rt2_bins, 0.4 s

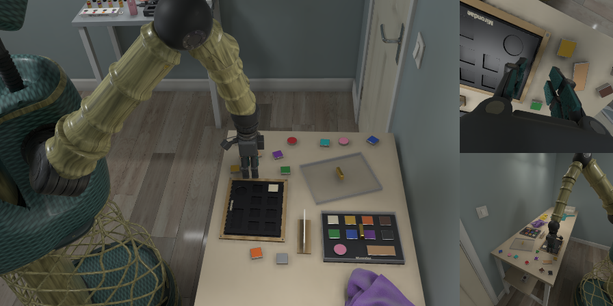R 598 -236 59, 0 0 -100, 53 85 0, 44. Base. Camera 132 -1164 1136, 29 66 -69, 88 -47 -9

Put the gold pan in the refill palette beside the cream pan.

0 107 175 120 128 129 140 154 128 128 128
